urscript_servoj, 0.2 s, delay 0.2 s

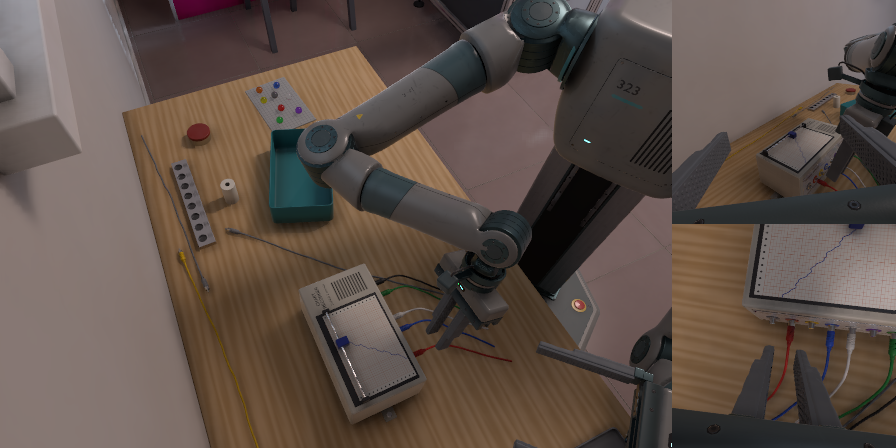R joints 70 33 -80 127 -124 102 121, 539 -121 105, 33 -5 -94, -52 -85 -14, 24. L joints 34 1 6 108 79 -97 144, 616 32 287, 17 -97 -16, -98 -18 6, 128. Torso joints 694. Base. Camera 892 -102 948, -44 -32 -84, -57 82 -1
servoj([1.2291, 0.5675, -1.4039, 2.2145, -2.1631, 1.7779, 2.1101]) # right
rq_move(207) # right
servoj([0.5867, 0.0133, 0.1070, 1.8816, 1.3777, -1.6861, 2.5155]) # left
rq_move(0) # left
set_torso([0.694])
set_base([0.000, 0.000, 0.0000])

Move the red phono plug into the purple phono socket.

servoj([1.2134, 0.6074, -1.3665, 2.1513, -2.0850, 1.6974, 2.0184]) # right
set_base([0.000, 0.000, 0.0003])
